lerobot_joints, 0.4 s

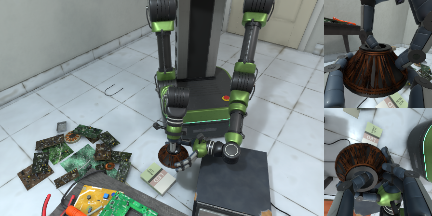R joints -1 14 113 -11 -99 -163, 530 -221 348, -17 6 -98, -92 33 18, 15, tips 0 -15 145, 12 17 146, -12 17 145. L joints -24 32 41 85 -95 -20, 553 -231 321, 17 -98 -2, -98 -17 -7, 115, tips 0 65 147, 12 -63 149, -12 -71 147. Torso joints 20. Camera 1101 -310 1063, -75 5 -66, 10 99 -3
{"right_j1.pos": -1.4, "right_j2.pos": 13.6, "right_j3.pos": 113.3, "right_j4.pos": -10.5, "right_j5.pos": -98.9, "right_j6.pos": -163.1, "right_grip.pos": 12, "right_thumb_x.pos": 0.0, "right_thumb_y.pos": -15.3, "right_thumb_z.pos": 144.7, "right_index_x.pos": 11.5, "right_index_y.pos": 17.1, "right_index_z.pos": 145.7, "right_middle_x.pos": -11.5, "right_middle_y.pos": 17.2, "right_middle_z.pos": 145.1, "left_j1.pos": -23.6, "left_j2.pos": 32.4, "left_j3.pos": 40.7, "left_j4.pos": 84.9, "left_j5.pos": -95.1, "left_j6.pos": -19.9, "left_grip.pos": 91, "left_thumb_x.pos": 0.0, "left_thumb_y.pos": 64.8, "left_thumb_z.pos": 147.4, "left_index_x.pos": 11.5, "left_index_y.pos": -63.4, "left_index_z.pos": 149.1, "left_middle_x.pos": -11.5, "left_middle_y.pos": -70.9, "left_middle_z.pos": 146.5, "t1.pos": 20.3}

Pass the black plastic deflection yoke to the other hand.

{"right_j1.pos": -1.6, "right_j2.pos": 13.2, "right_j3.pos": 113.9, "right_j4.pos": -10.6, "right_j5.pos": -98.9, "right_j6.pos": -162.9, "right_grip.pos": 18, "right_thumb_x.pos": 0.0, "right_thumb_y.pos": -18.1, "right_thumb_z.pos": 144.6, "right_index_x.pos": 11.5, "right_index_y.pos": 20.5, "right_index_z.pos": 145.7, "right_middle_x.pos": -11.5, "right_middle_y.pos": 20.6, "right_middle_z.pos": 145.1, "left_j1.pos": -23.6, "left_j2.pos": 32.5, "left_j3.pos": 40.8, "left_j4.pos": 85.0, "left_j5.pos": -95.0, "left_j6.pos": -19.6, "left_grip.pos": 79, "left_thumb_x.pos": 0.0, "left_thumb_y.pos": 33.5, "left_thumb_z.pos": 150.4, "left_index_x.pos": 11.5, "left_index_y.pos": -40.2, "left_index_z.pos": 151.7, "left_middle_x.pos": -11.5, "left_middle_y.pos": -41.1, "left_middle_z.pos": 151.4, "t1.pos": 20.4}
